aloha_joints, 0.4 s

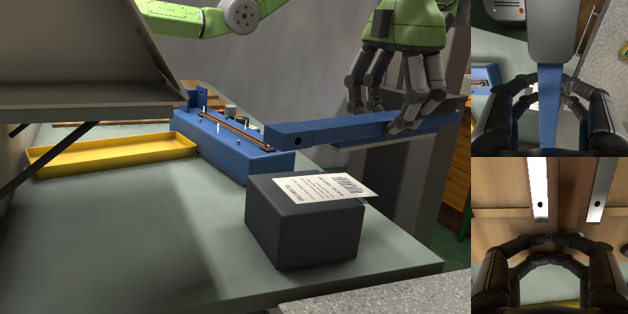R joints 10 37 7 52 144 118 -37, 631 -274 11, 2 7 -100, -98 22 0, 8, tips 18 -12 131, 18 12 131, -18 6 131, -18 -6 131. L joints 26 -7 83 39 117 151 0, 483 395 160, 0 0 -100, 1 100 0, 29, tips 18 22 146, 18 -23 146, -18 -23 146, -18 22 146. Torso joints 818. Base. Camera 926 731 292, -50 -79 -35, -85 52 5
[0.460, -0.121, 1.442, 0.672, 2.047, 2.640, 0.007, 0.23, 0.018, 0.022, 0.146, 0.018, -0.023, 0.146, -0.018, -0.023, 0.146, -0.018, 0.022, 0.146, 0.171, 0.648, 0.124, 0.911, 2.515, 2.064, -0.639, 0.06, 0.018, -0.012, 0.131, 0.018, 0.012, 0.131, -0.018, 0.006, 0.131, -0.018, -0.006, 0.131, 0.818, 0.000, 0.000, 0.000]

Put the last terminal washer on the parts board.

[0.460, -0.121, 1.446, 0.670, 2.045, 2.642, 0.005, 0.11, 0.018, -0.011, 0.129, 0.019, 0.023, 0.119, -0.017, 0.023, 0.118, -0.017, -0.024, 0.117, 0.169, 0.645, 0.123, 0.913, 2.517, 2.059, -0.634, 0.12, 0.018, -0.017, 0.131, 0.018, 0.016, 0.131, -0.018, 0.013, 0.131, -0.018, -0.013, 0.131, 0.818, 0.000, 0.000, 0.000]
